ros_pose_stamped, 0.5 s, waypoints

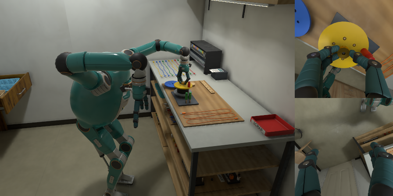R 368 -485 296, 0 0 -100, 0 100 0, 126, tips 0 -75 146, 12 74 147, -12 74 147. L 491 311 131, 1 -1 -100, 80 -60 1, 21, tips 0 20 145, 12 -18 146, -12 -18 146. Base. Camera 593 -1274 785, -21 87 -45, 97 23 -2
right_pose: {position: {x: 0.3676, y: -0.4853, z: 0.2956}, orientation: {x: 0.000, y: -1.000, z: 0.000, w: 0.000}}
right_gripper: {position: 0.1261}
right_thumb: {thumb_x: 0.0000, thumb_y: -0.0749, thumb_z: 0.1456}
right_index: {index_x: 0.0115, index_y: 0.0736, index_z: 0.1467}
right_middle: {middle_x: -0.0115, middle_y: 0.0736, middle_z: 0.1467}
left_pose: {position: {x: 0.4915, y: 0.3110, z: 0.1308}, orientation: {x: 0.895, y: 0.445, z: 0.003, w: 0.005}}
left_gripper: {position: 0.0214}
left_thumb: {thumb_x: 0.0000, thumb_y: 0.0204, thumb_z: 0.1451}
left_index: {index_x: 0.0115, index_y: -0.0183, index_z: 0.1459}
left_middle: {middle_x: -0.0115, middle_y: -0.0178, middle_z: 0.1458}
base: {forward: 0.0000, left: 0.0000, turn_left: 0.000}

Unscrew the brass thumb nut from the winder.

right_pose: {position: {x: 0.3672, y: -0.4850, z: 0.2959}, orientation: {x: 0.000, y: -1.000, z: 0.000, w: 0.000}}
left_pose: {position: {x: 0.4915, y: 0.3127, z: 0.1318}, orientation: {x: 0.545, y: 0.839, z: 0.000, w: 0.007}}
left_gripper: {position: 0.0066}
left_thumb: {thumb_x: 0.0000, thumb_y: 0.0046, thumb_z: 0.1391}
left_index: {index_x: 0.0115, index_y: -0.0073, index_z: 0.1421}
left_middle: {middle_x: -0.0115, middle_y: -0.0089, middle_z: 0.1429}
base: {forward: -0.0001, left: 0.0002, turn_left: 0.000}
